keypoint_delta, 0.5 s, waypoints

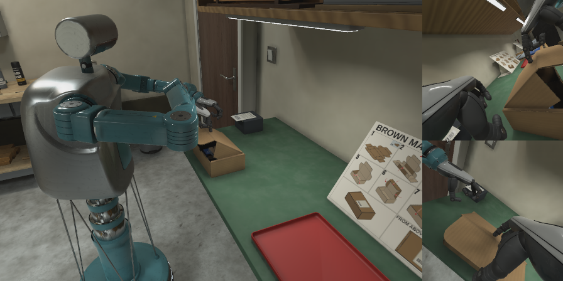R -72 486 1038, -12 99 10, 93 7 37, 59, tips 15 -3 124, 15 98 125, 7 44 74. L -10 531 1227, 24 87 -43, -82 42 39, 23, tips 16 -20 106, 16 -74 108, 6 -44 74. Base. Camera 1496, -2 46 89, 100 5 0

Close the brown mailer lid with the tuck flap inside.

R500500500504501501496501498t500500500i500499500m500500499 L583498489452512561419533529t500500500i500500500m500500500 B500500500
